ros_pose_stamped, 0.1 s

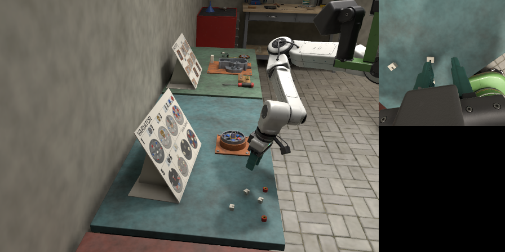R 665 208 115, 25 -4 -97, -14 -99 1, 32. Base. Camera 362 1235 799, 43 -78 -46, -87 -49 1
pose: {position: {x: 0.6647, y: 0.2078, z: 0.1146}, orientation: {x: 0.990, y: -0.069, z: 0.126, w: 0.011}}
gripper: {position: 0.0319}
base: {forward: 0.0000, left: 0.0000, turn_left: 0.000}

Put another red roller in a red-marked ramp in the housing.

pose: {position: {x: 0.6254, y: 0.2587, z: 0.1048}, orientation: {x: 0.986, y: -0.069, z: 0.149, w: 0.010}}
base: {forward: -0.0001, left: 0.0000, turn_left: 0.000}
